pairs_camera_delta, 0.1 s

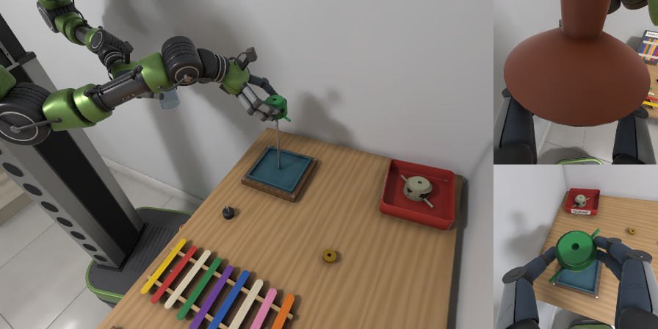R 66 -145 678, 82 52 25, -23 69 -69, 50, tips 0 -33 145, 12 34 146, -12 34 146. L -221 -205 756, 91 40 -5, -33 68 -65, 48, tips 0 33 145, 12 -32 147, -12 -34 147. Base. Camera 606, -13 -72 -68

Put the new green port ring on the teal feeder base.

R: position x=+3 y=+8 z=+8 rotation rx=+0.7 ry=-0.6 rz=+0.5 grip=-14 thumb thumb_x=+0 thumb_y=+15 thumb_z=-4 index index_x=+0 index_y=-12 index_z=-2 middle middle_x=+0 middle_y=-13 middle_z=-2 | L: position x=+0 y=+0 z=+0 rotation rx=+0.1 ry=+0.0 rz=+0.0 grip=-15 thumb thumb_x=+0 thumb_y=-13 thumb_z=-3 index index_x=+0 index_y=+10 index_z=-2 middle middle_x=+0 middle_y=+13 middle_z=-2 | base forward=+0 left=+0 turn_left=+0.0
